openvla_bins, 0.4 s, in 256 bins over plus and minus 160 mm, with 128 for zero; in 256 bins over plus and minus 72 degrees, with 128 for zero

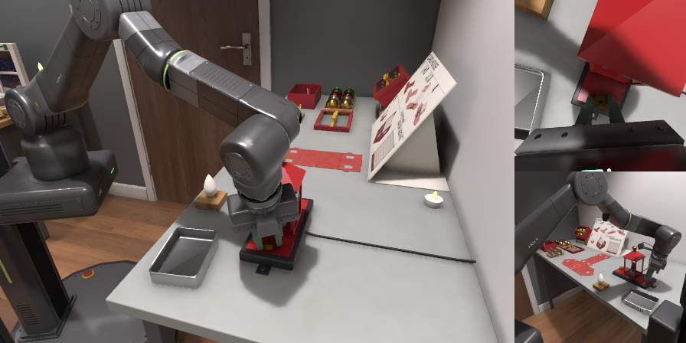R 21 128 628, 12 70 70, 98 -20 4, 25. Base. Camera 451, -4 -88 -47

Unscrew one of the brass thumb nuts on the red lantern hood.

128 128 128 122 93 92 93 128 128 128
